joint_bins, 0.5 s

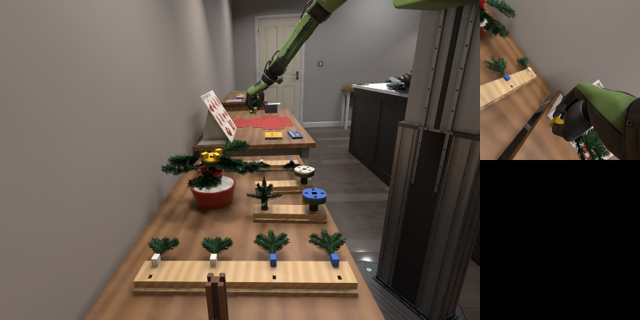R joints -51 77 77 -13 80, 265 -667 982, -10 -29 -95, 95 -31 0, 9, tips 15 33 124, 24 57 126, 7 57 126, -10 43 56. Torso joints 925. Base. Camera 825 542 1170, -34 -88 -32, -93 37 -5

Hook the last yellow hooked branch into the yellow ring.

127 129 129 127 129 0 128 128 128 128 128 128 128 128 128 128 128 128 128 128 128 174
